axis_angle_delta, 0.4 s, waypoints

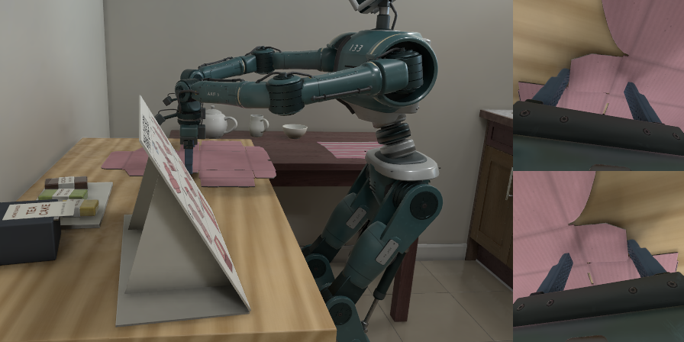R 577 -215 30, 0 5 -100, 0 -100 -5, 85. L 581 72 29, 1 -5 -100, 0 -100 5, 85. Base. Camera 552 1415 405, -12 -95 -28, -99 11 3

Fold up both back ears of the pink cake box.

right position: 0.0 2.1 3.6; rotation: 0.85 -0.49 0.17 0.6; gripper: 7.8
left position: -0.1 -2.1 3.5; rotation: -0.98 -0.04 -0.20 0.6; gripper: 7.8
base: 0.0 0.0 0.0
